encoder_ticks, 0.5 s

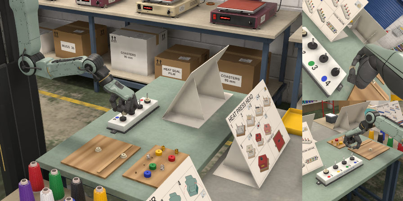R joints -7 -8 114 8 -69 -14, 503 97 94, 0 -1 -100, 94 34 -1, 4, tips 22 39 128, 25 70 131, 8 54 76, -13 52 68. Torso joints 836. Base. Camera 1587 -1248 988, -52 74 -43, 82 57 -2
1968,1952,3340,2136,1261,1894,4,22,39,128,25,70,131,8,54,76,-13,52,68,836,0,0,2048

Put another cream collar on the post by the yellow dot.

1728,1976,3329,1989,1255,2144,0,23,45,126,26,64,128,8,53,76,-13,52,68,836,0,0,2048
